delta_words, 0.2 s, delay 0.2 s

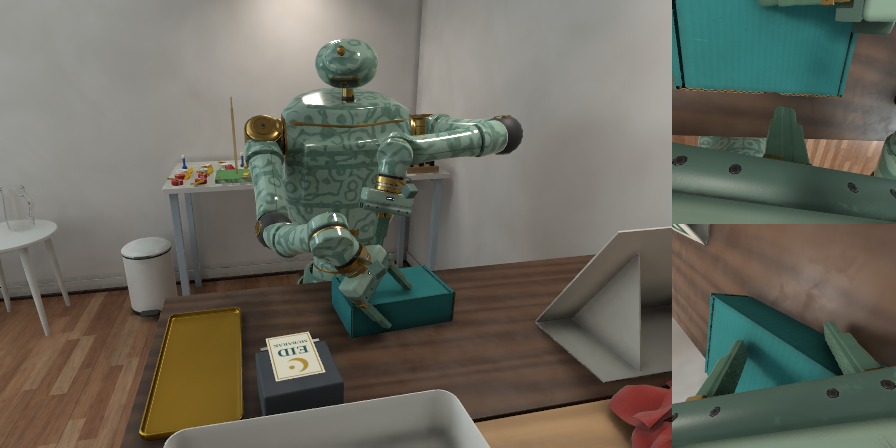R 119 459 789, 64 76 12, -52 54 -66, 85. L 94 385 930, -19 96 -21, -96 -22 -15, 0. Base. Camera 518, 0 34 94, 100 0 0

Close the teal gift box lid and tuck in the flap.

R down 4 tipleft 1 close 1 L right 46 down 2 near 33 tipaway 5 cw 1 tipleft 15 B500500500
